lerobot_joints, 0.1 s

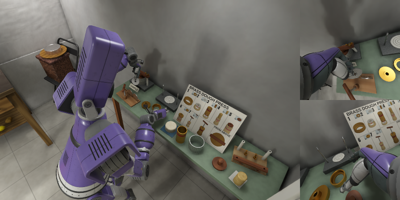R joints 32 0 -48 95 -19 -53 100, 487 149 918, 32 71 -63, 91 -41 0, 90, tips 15 -6 124, 24 99 125, 6 100 125, -10 40 66. L joints 57 57 -20 96 48 -107 48, 462 414 1053, -29 -15 -95, -74 -59 32, 0, tips 15 -39 124, 24 -51 125, 8 -51 125, -10 -43 56. Torso joints 501. Base. Camera -5 -516 1854, 38 60 -71, 84 -54 -1
{"right_j1.pos": 31.9, "right_j2.pos": -0.1, "right_j3.pos": -48.3, "right_j4.pos": 95.3, "right_j5.pos": -19.2, "right_j6.pos": -53.5, "right_j7.pos": 99.6, "right_grip.pos": 94, "right_thumb_x.pos": 15.2, "right_thumb_y.pos": -5.9, "right_thumb_z.pos": 124.4, "right_index_x.pos": 24.1, "right_index_y.pos": 99.5, "right_index_z.pos": 125.3, "right_middle_x.pos": 6.3, "right_middle_y.pos": 99.7, "right_middle_z.pos": 125.3, "right_ring_x.pos": -10.2, "right_ring_y.pos": 40.0, "right_ring_z.pos": 66.5, "left_j1.pos": 56.5, "left_j2.pos": 57.0, "left_j3.pos": -19.6, "left_j4.pos": 96.2, "left_j5.pos": 48.3, "left_j6.pos": -107.2, "left_j7.pos": 47.7, "left_grip.pos": 0, "left_thumb_x.pos": 15.5, "left_thumb_y.pos": -39.1, "left_thumb_z.pos": 123.7, "left_index_x.pos": 23.5, "left_index_y.pos": -51.4, "left_index_z.pos": 125.5, "left_middle_x.pos": 8.1, "left_middle_y.pos": -51.4, "left_middle_z.pos": 124.9, "left_ring_x.pos": -10.1, "left_ring_y.pos": -42.7, "left_ring_z.pos": 55.9, "t1.pos": 500.8, "forward.pos": 0.0, "left.pos": 0.0, "turn_left.pos": 0.0}

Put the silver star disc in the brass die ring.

{"right_j1.pos": 32.1, "right_j2.pos": 0.0, "right_j3.pos": -48.3, "right_j4.pos": 95.7, "right_j5.pos": -19.1, "right_j6.pos": -53.8, "right_j7.pos": 99.4, "right_grip.pos": 94, "right_thumb_x.pos": 15.2, "right_thumb_y.pos": -5.4, "right_thumb_z.pos": 124.2, "right_index_x.pos": 24.1, "right_index_y.pos": 99.5, "right_index_z.pos": 125.3, "right_middle_x.pos": 6.1, "right_middle_y.pos": 99.3, "right_middle_z.pos": 125.8, "right_ring_x.pos": -10.2, "right_ring_y.pos": 40.0, "right_ring_z.pos": 65.9, "left_j1.pos": 63.6, "left_j2.pos": 53.4, "left_j3.pos": -31.2, "left_j4.pos": 92.9, "left_j5.pos": 51.3, "left_j6.pos": -107.3, "left_j7.pos": 60.9, "left_grip.pos": 0, "left_thumb_x.pos": 18.2, "left_thumb_y.pos": -64.8, "left_thumb_z.pos": 111.5, "left_index_x.pos": 20.3, "left_index_y.pos": -38.8, "left_index_z.pos": 119.9, "left_middle_x.pos": 4.5, "left_middle_y.pos": -39.4, "left_middle_z.pos": 117.4, "left_ring_x.pos": -10.1, "left_ring_y.pos": -42.7, "left_ring_z.pos": 55.9, "t1.pos": 499.2, "forward.pos": -0.1, "left.pos": -0.1, "turn_left.pos": 0.0}
